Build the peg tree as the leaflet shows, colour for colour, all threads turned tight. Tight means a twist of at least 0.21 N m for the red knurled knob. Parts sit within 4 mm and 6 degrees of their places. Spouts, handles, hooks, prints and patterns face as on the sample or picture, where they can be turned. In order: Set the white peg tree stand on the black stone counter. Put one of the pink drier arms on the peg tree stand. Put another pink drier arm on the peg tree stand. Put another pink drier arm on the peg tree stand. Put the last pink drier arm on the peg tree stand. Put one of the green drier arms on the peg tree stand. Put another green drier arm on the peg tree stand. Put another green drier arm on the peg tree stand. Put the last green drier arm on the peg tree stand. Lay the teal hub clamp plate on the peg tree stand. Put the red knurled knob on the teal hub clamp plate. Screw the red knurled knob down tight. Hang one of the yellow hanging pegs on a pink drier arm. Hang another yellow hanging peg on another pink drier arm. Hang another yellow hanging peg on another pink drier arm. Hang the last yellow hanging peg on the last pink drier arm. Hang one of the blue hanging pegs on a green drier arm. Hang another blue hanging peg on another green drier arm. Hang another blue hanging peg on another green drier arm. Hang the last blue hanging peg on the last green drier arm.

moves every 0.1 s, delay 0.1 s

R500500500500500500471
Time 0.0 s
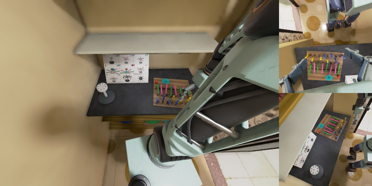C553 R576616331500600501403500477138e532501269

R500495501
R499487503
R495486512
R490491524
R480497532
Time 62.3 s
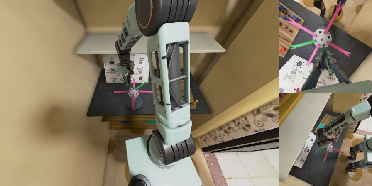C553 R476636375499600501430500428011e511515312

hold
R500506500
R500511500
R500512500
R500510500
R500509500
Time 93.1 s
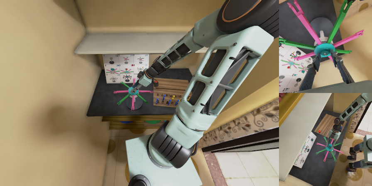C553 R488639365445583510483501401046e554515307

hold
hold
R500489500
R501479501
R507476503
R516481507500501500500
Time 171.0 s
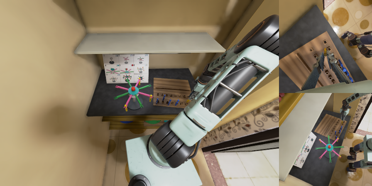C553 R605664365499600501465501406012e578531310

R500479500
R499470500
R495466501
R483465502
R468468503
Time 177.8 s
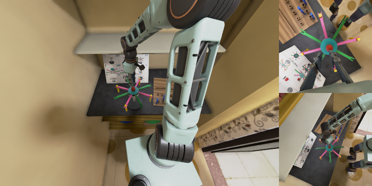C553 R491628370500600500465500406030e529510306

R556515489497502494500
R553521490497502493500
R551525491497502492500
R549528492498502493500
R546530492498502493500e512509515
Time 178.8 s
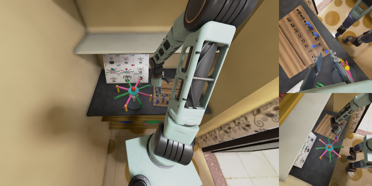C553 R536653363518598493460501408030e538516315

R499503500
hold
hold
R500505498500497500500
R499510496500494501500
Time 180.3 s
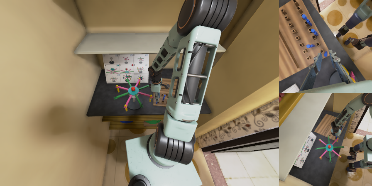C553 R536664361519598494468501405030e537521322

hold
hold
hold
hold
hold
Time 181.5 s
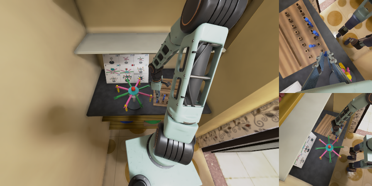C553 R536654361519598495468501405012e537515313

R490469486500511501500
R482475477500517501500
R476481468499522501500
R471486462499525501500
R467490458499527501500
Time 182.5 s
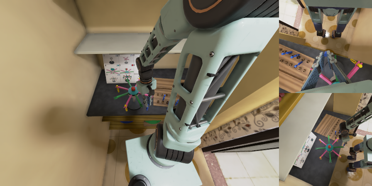C553 R510637330510598483414500449012e526504288

R489508495499504501500
R496506499
R499503500
hold
hold
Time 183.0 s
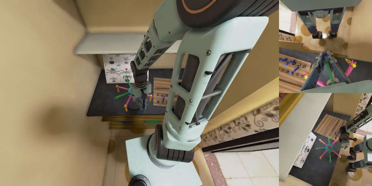C553 R504640327508598481410499457012e525504290

hold
hold
R500499504500500499500
R499498508
R497499511500501499500
R496501511
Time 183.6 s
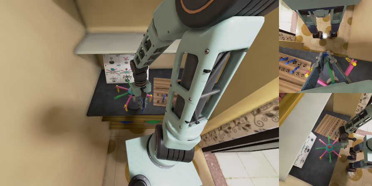C553 R504639329509598481409500458012e525504291

R495501511
R496501510
R497502506
R498503503
R500504501
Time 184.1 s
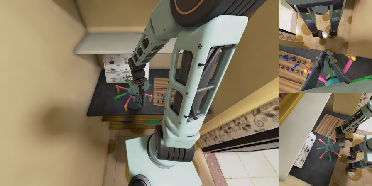C553 R502640334509598481409500458012e525506297

R500504500
hold
hold
hold
R500500500500500500512
hold
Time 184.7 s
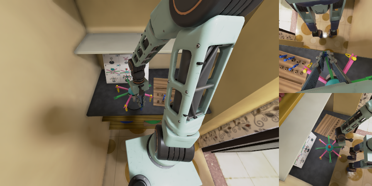C553 R502641334509598481409500458012e525507298

hold
hold
hold
hold
hold
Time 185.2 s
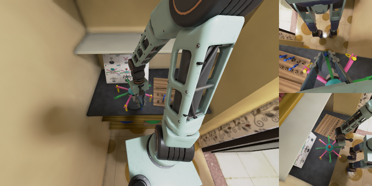C553 R502641334509598481409500458025e525507298

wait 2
R501499500
R501492500
R504485501500499500505
R514486505500497501500
R527493509501495502500
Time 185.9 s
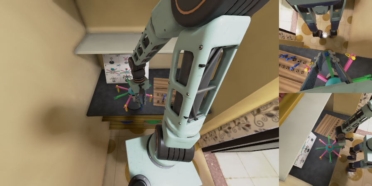C553 R502638334509598481409500458025e525506295

R542499514501489503500
R551503517502483504500
R556505519503480505500
R559507520503478505500e522502504
R559508520504478504500e525504506
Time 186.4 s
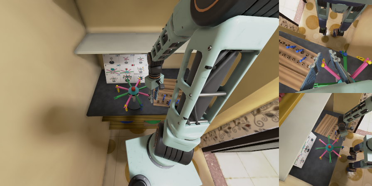C553 R525637342506599486422496437030e531505292

R559509520504478504500
R558509519504478503500
R558511519505478503500
R556514517505478503500
R553516515504479502500
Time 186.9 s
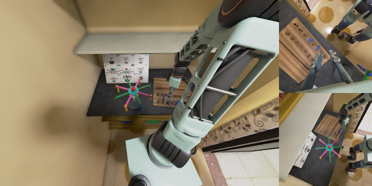C553 R557642353501600495454496411030e547509297

R544522511504483501500
R534527506503488500500
R520526503502493499500
R507521501501497499500
R500512500
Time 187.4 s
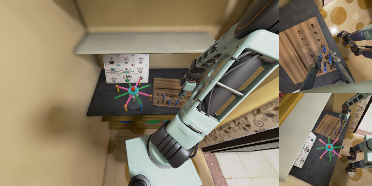C553 R578654358499600500480500402030e563518303

hold
R500500500
hold
R500501501
R500507501500503500500
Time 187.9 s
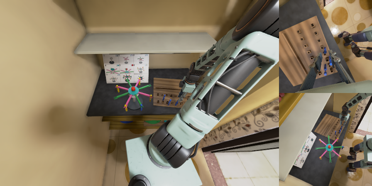C553 R579657358500600501480501402030e564519305

R501514501500506500500
R501515501501505500500
R500512501
R499507500
R500504500
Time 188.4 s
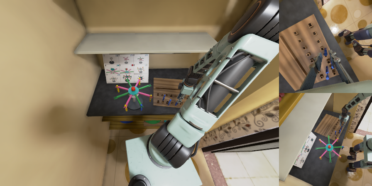C553 R579663359499600501474501403030e566522309

hold
hold
R500500500500500500479
hold
hold
hold
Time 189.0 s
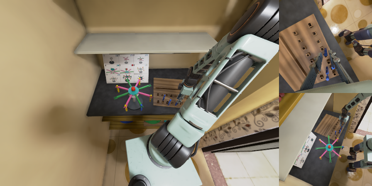C553 R579664359500600502474501403024e566522309

hold
hold
hold
hold
R500490500
R500480500
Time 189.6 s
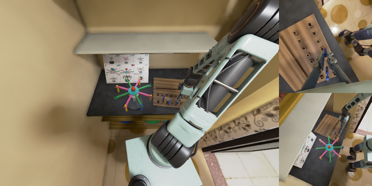C553 R579664359499600501474501403013e566522309

R500472500
R498469501
R490469505499497500500
R480473510499493500500
R467477516499488500500
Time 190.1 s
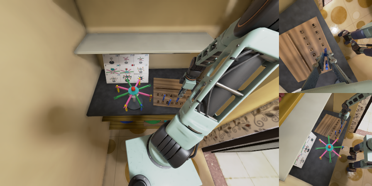C553 R576648360500600501477501403013e561515302

R457479522500483500500
R451483524500481500500
R450486524500480501500
R450488524500480501500
R450489524500480501500
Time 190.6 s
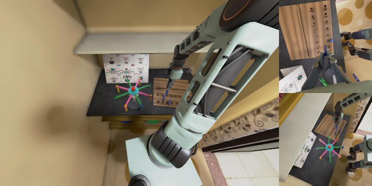C553 R552638372500600501511501401013e552513303

R451490524500481500500
R454493523500482500500
R462499518500486501500
R473506513500491501500
R486513507
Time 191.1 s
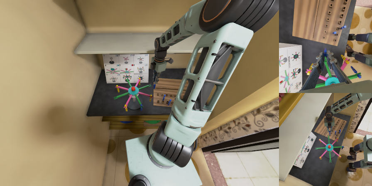C553 R528635382500600500541500409013e546516312

R495515503500499500500
R500510500500499500500
hold
hold
R500500500
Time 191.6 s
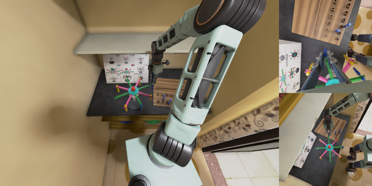C553 R525640384500600500543500410013e546519316

R499501500
R496500499502500501500
R492500498
R490499497502501501500
R489500496
R490500495500500500500
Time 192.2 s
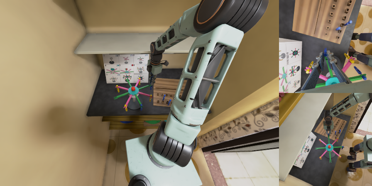C553 R522640383498600502543503410013e545517315

R490501496
R493502497
R497503499
R500504500
R500504500
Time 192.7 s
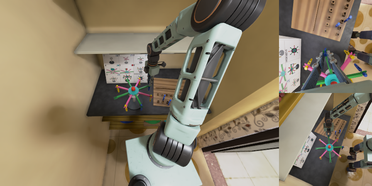C553 R518641381498600502543503410013e543517315

R500503500
hold
R500500500
hold
R500500500500500500512
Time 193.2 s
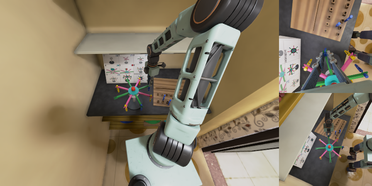C553 R518642381498600502543503410013e543517316

hold
hold
hold
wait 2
R501492500
R503485499500501500505
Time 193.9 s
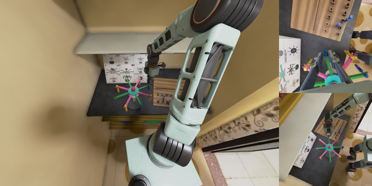C553 R518642381498600502543503410025e543517316

R512485494501504502500
R521489488502509504500
R531493484502516506500
R537496481503521509500
R540502480503525511500
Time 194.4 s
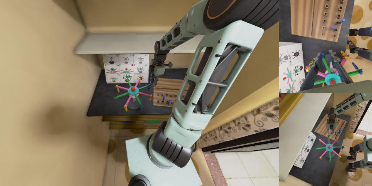C553 R527636377494600505530507405030e546512306

R542507479502526512500e523497476
R540513479500526512500e528502482
R539518480500526512500
R537523481499526513500
R534525482498524513500
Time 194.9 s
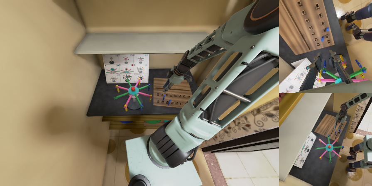C553 R549640366477596516480511403030e559511294

R528525485498519511500
R522523488498515508500
R513521493499509505500
R505517498499503502500
R501510499499501500500
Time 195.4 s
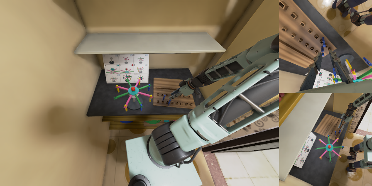C553 R563654359465591523448501415030e578522292

R500503500
hold
hold
R500505499500501500500
R501510499
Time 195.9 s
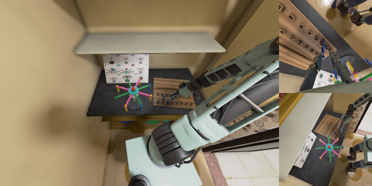C553 R563656359465591522447501415030e578522292

R501512499500501499500
R500511500500501499500
R499510499
R500508500
R500505500
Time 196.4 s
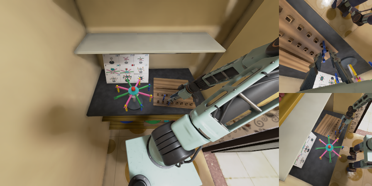C553 R564661359466591523446501416030e582525294

R500503500
hold
hold
R500500500500500500479
hold
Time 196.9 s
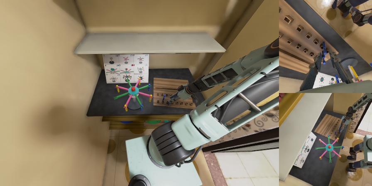C553 R564663359466591523446501416030e582526295

hold
hold
hold
hold
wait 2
R500490500
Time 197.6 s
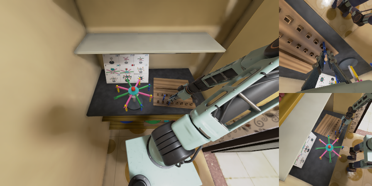C553 R564663359466591523446501416012e582526295

R500479500
R499469500
R496464502500501500500
R485463506500502500500
R473462509500505501500
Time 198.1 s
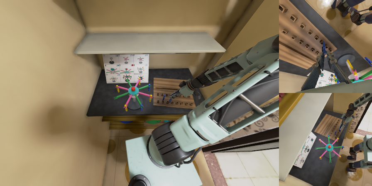C553 R563651359467591523445501416012e574518290

R462462513500508500500
R456462515500510500500
R452463517500511501500
R451467518500511501500
R451473521500511501500
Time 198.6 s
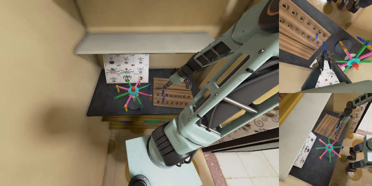C553 R542630366471592528433501426012e550506284

R448476524500511501500
R447482526500511501500
R448486528500511501500
R447490530501512501500
R447493531501512501500
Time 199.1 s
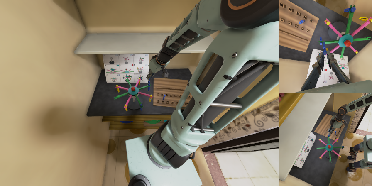C553 R511618380478592533418500443012e535504287

R446496531501511501500
R446499531501509501500
R446503532501506501500
R448508531
R455516527
